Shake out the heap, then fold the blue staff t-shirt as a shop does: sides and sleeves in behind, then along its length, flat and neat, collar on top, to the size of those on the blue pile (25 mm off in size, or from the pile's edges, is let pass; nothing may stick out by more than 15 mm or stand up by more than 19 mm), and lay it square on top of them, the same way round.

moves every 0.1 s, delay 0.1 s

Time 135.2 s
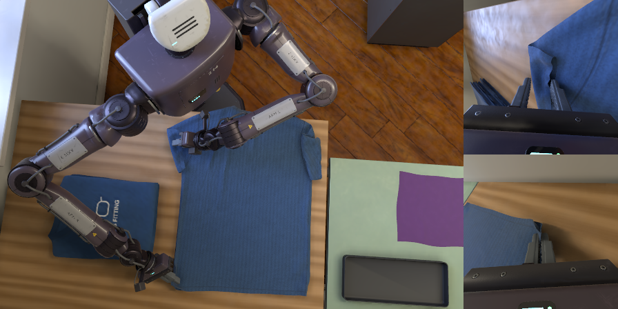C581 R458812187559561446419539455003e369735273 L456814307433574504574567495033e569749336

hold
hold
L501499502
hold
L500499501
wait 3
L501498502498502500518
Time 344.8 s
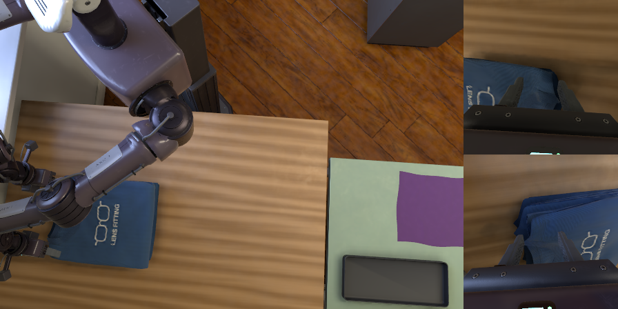C581 R362789269522596484597476492058e337687348 L358790214520593470403524507058e411700255

R503500501501500501460 L504499505501500501460
R504500500501500502500 L505499505501499502460
R505500499501500502500 L505499506501499502461
R505500500502500502500 L505500506501500502500
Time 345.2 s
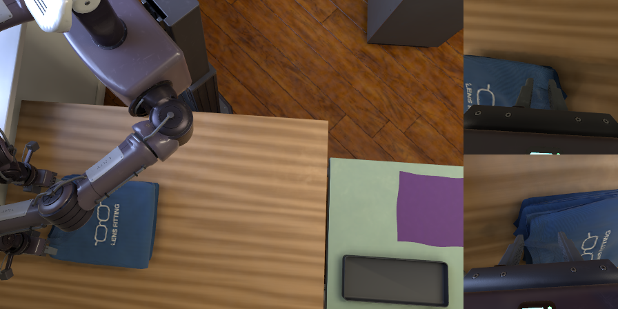C581 R363789269521597485597478492058e338687347 L359790216519594472403522507019e413698253

R504500500502500502500 L505500506502500502500
R504501500501500502460 L505500506502499502500
R504501500501499502464 L504500506501499502500
R504501501501499502500 L503500507501500502500
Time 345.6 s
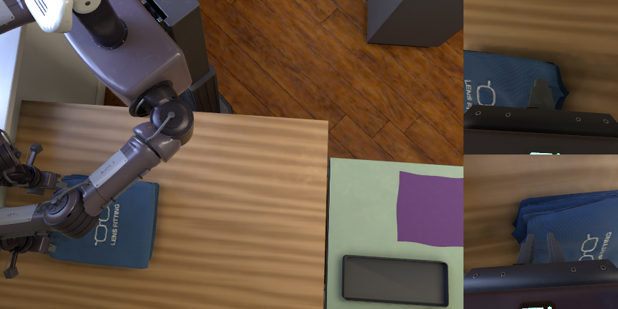C581 R364789268518598487598481492021e340686344 L360791218517595474402519507000e416697249

R504501501501500502500 L504500506502500502500
R504501501502500503500 L504500506502499502500
R504502500502500503500 L504501506502499503500
R504503500502500503500 L504502506502500503500
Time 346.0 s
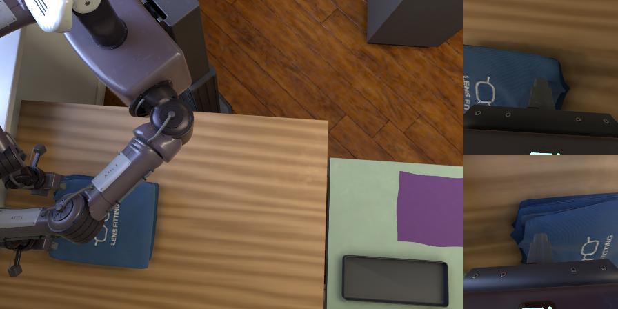C581 R366790268515598490598484492000e342686342 L361791220514596476401516507000e420695246

R504503500502499503500 L504502505502500503500
R504502501502499503500 L503501506502499503500
R503503501502500503500 L502501505502499503500
R502503501502500503500 L502502504502500503500
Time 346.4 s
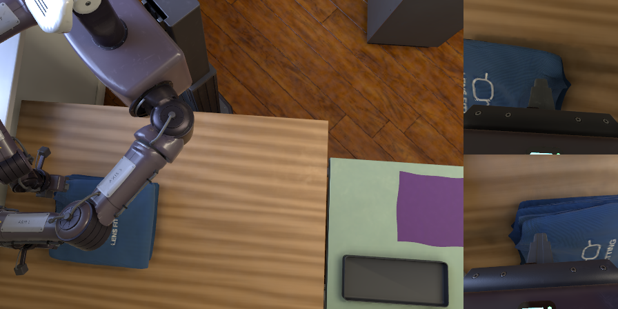C581 R368792268510599494599490492000e345686338 L363792222509598480401510506000e424695243

R501503502502500502500 L502503503502500502500
R501504502 L501503502
R500505502500500501500 L500503502501500501500
R499505502 L500504503
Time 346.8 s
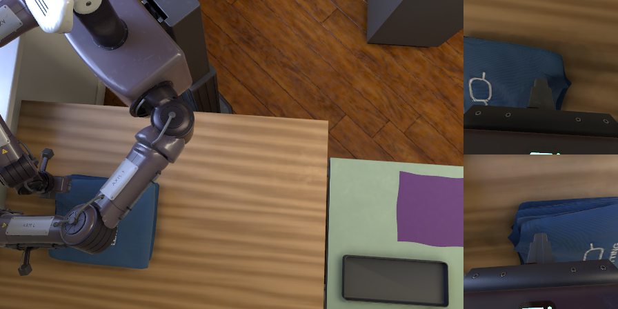C581 R368794268507600496599492492000e347687335 L363794223506598482400507506000e426696241

R500504501 L500504502
R500504501 L500505502
R500505502 L500505502
R500505502 L501504502
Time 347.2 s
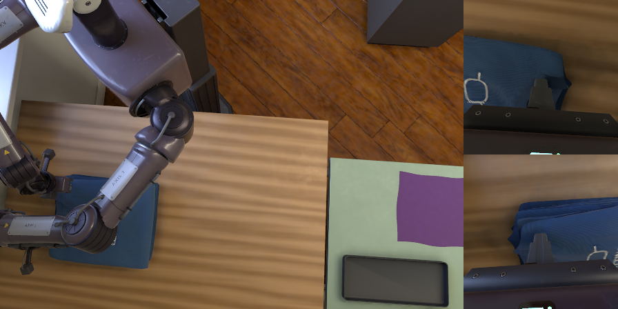C581 R368796268507600496599493492000e347688335 L363796223506598483400507506000e426697241

R500504502 L501504502
R501504502 L500505501
R501505502 L500505501
R500505501 L500504501
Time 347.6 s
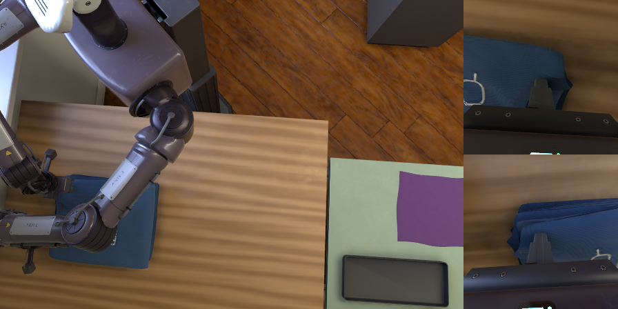C581 R368799268507600496599493492000e347690334 L362799223506598483400507506000e426698241

R500505501 L499504501
R500505502 L499504502
R499505502e503503497 L500503502
R499504502 L500503502
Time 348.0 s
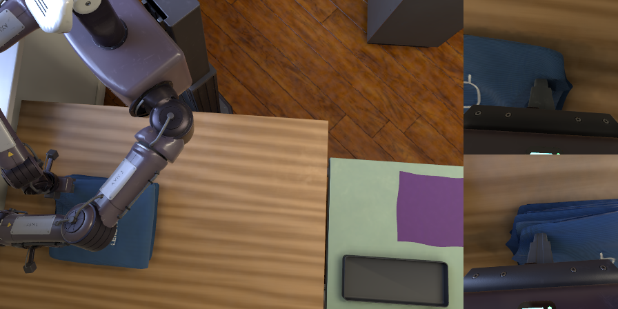C581 R368801268507600496599493492000e347692334 L362801223506598483400507506000e425700241

R499503502 L499503501
R498503503 L497502501
R497503504 L496501502
R496502505 L495500502
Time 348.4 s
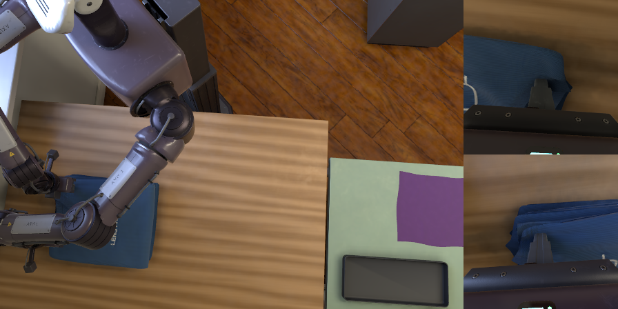C581 R367802268507600496599493492000e348692334 L361802223506598483400507506000e424701242

R495502506501500500500 L495500502
R495502506 L495500502
R496502505 L495500502
R497502505 L496500502
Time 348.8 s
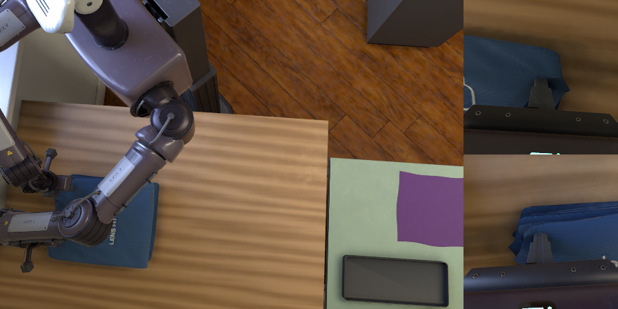C581 R366802269507600496599493492000e347692335 L359802223506598483400507506000e422702244

hold
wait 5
R499501503
R499498503e501498498 L500497501e497497504
R499492503e501492498 L500491501e497491504
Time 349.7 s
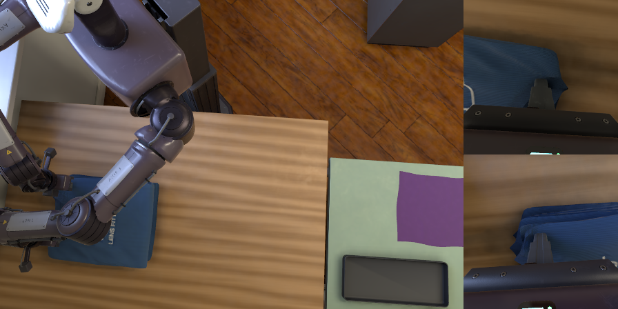C581 R366802270507600496599493492000e346692335 L358802223506598483400507506000e421702245

R499486503e501487498 L500484502e497487503
R500480502e501482499 L501479502e497483502
R501475502e501479499 L502474502e498480502
R501471501e501476500 L502471501e498478502
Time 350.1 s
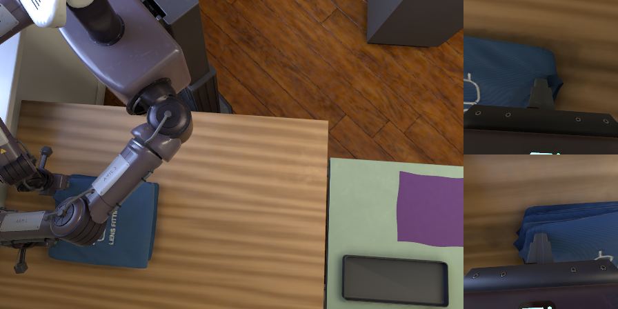C581 R365797270507600496599493492000e346685335 L358796223506598483400507507000e421695245

R501474501e501479500 L501474501e497479503
R500482501e501485499 L501482501e496485503
R500484501e501487498 L500484502e496488503
R500483501e501485498 L500483501e496487503
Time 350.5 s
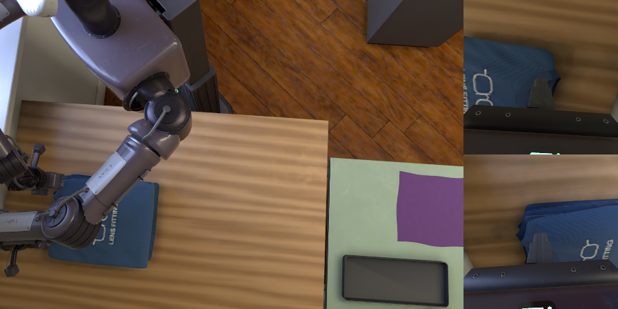C581 R365787270507600496599493492000e346676336 L358786223506598483400507506000e421686244

R500482501e501484498 L501482502e496485503
R501481502e501483498 L502480502e496484503
R501478502e501481499 L502478502e497482503
R501481502e501484499 L502481501e496485503
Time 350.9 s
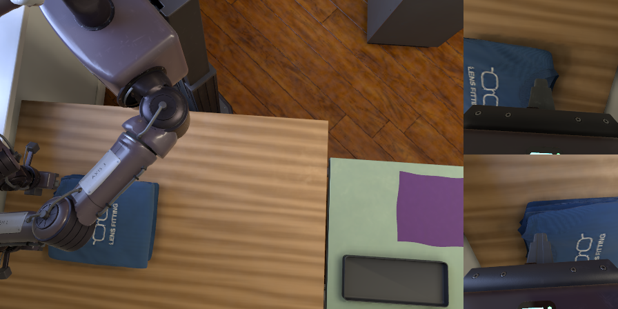C581 R365778270507600496599493492000e346667335 L358777223506598483400507506000e421678244

R500482501e500485499 L501482501e496486503
R500481501e501483498 L500480501e496484503
R500480501e501482498 L501480502e496483503
R501478502e501481499 L501478502e496482503
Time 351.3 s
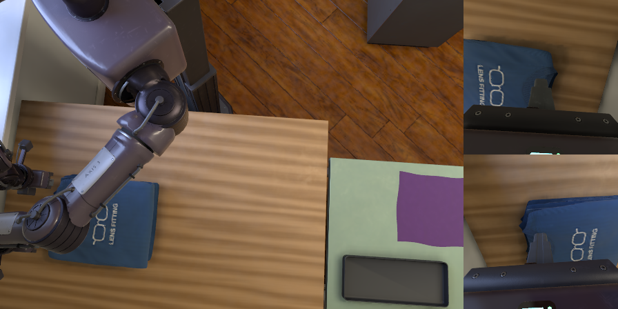C581 R365770270507600496599493492000e346659335 L358770223506598483400507506000e421669244

R501479502e501482499 L501479502e496483503
R500483502e501485498 L501482502e496485504
R500488501e501488497 L501488502e495489504
R500493501e501493497 L501493501e496494505
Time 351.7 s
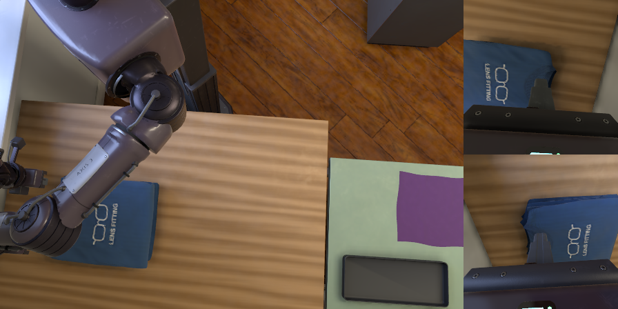C581 R365761270507600496599493492000e346650335 L358760223506598483400507506000e421660244

hold
hold
hold
hold
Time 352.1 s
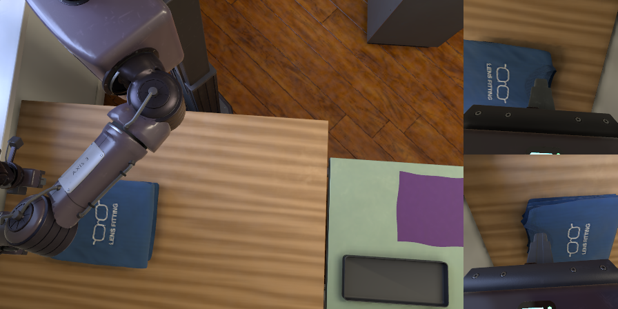C581 R365760270507600496599493492000e346648335 L358759223506598483400507506000e421658245

hold
R502497505500500500540 L504496506500500500540
R503495507500500500540 L508494510500500500540
R505493510500500500540 L513493513499500500540
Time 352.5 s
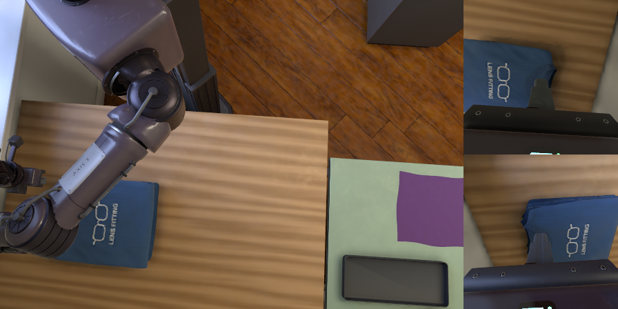C581 R365759271507600497599493492000e346648335 L358759224506598483400507506000e421658244

R506491513500500500540 L516492516499499500540
R506491514499500500540 L517491518500500500540
R506491514500500500540 L516490518501500500540
R506492514500500500540 L516491518500500500540
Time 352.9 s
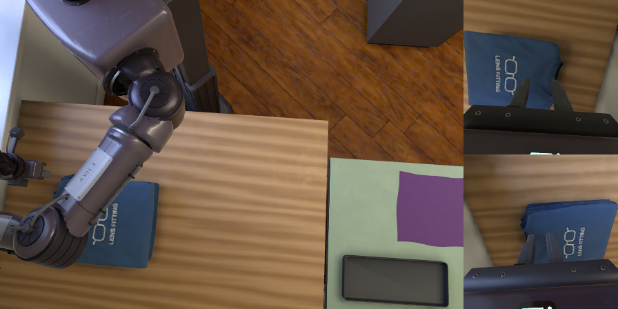C581 R368756276507600496599493493026e344645339 L365755231505598482400507506043e427654240

R506491514500500500540 L516492517500500500540
R506491514500500500540 L516492517500500500540
R506491513500500500540 L517491518500500499531
R507492514500500500534 L517491518
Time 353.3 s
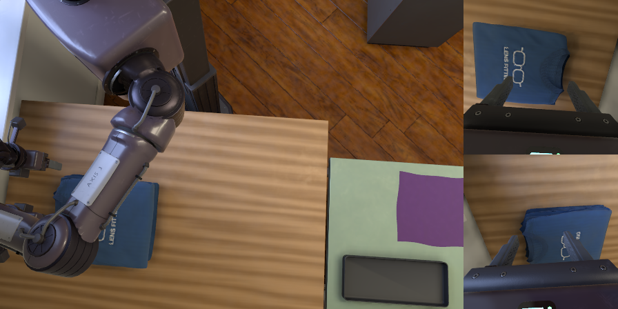C581 R370752282507600496599493492084e341642343 L372751238505598482400506506100e433651237

R506492514e498492506 L516491518e505489500
R506491514 L516491518e504484501
R506491514 L515491517e505488500
R505493511 L512493514e504495499
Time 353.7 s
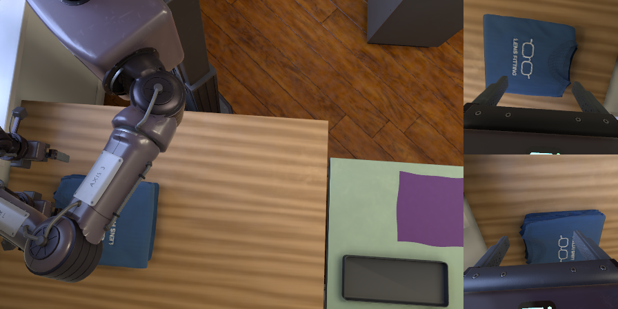C581 R373748287507600496599493492110e340638346 L379748246506598482400507506110e436646236

R504495507 L509495510e503497499
R501497504 L505497505
hold
hold
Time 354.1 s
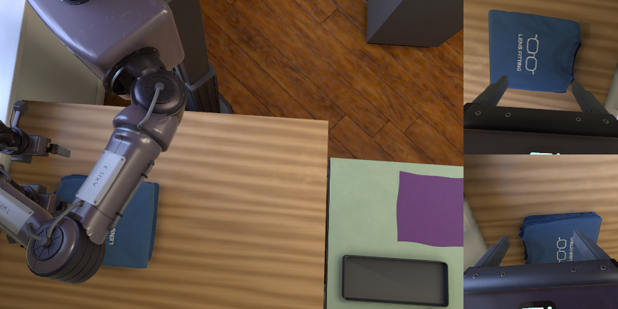C581 R374747290507600496599493492110e339637348 L382746249506598482400507506110e438644235

R501500501
hold
hold
L500499502
L499499503
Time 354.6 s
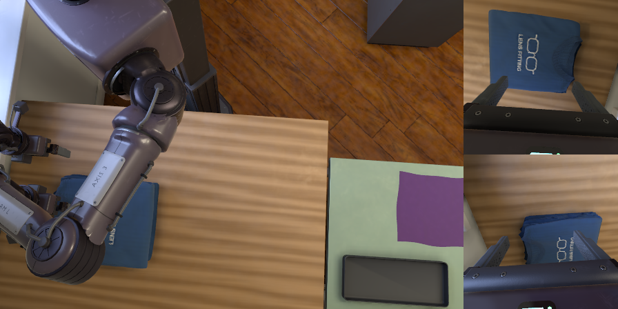C581 R374747289507600496599493492110e339637348 L382746249506598482400507506110e438644235

hold
hold
hold
hold
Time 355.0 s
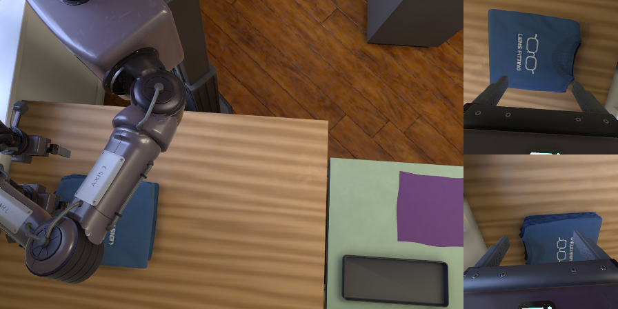C581 R374747289507600496599493492110e339637348 L382746249506598483400507506110e438645236

hold
hold
hold
hold
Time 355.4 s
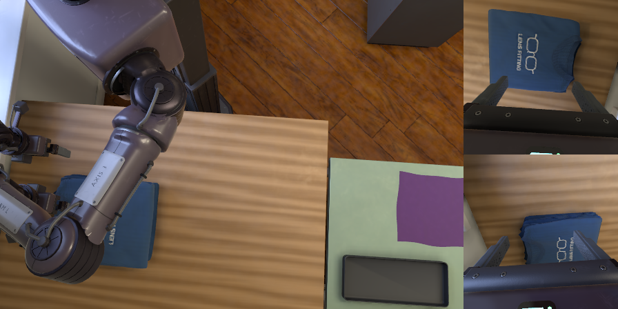C581 R374747289507600496599493492110e339637348 L382746249506598483400507506110e438645236

hold
hold
hold
hold
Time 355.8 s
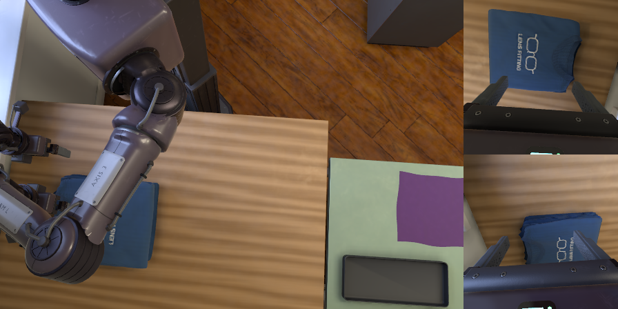C581 R374747289507600496599493492110e339637348 L382746249506598483400507506110e438645236

done
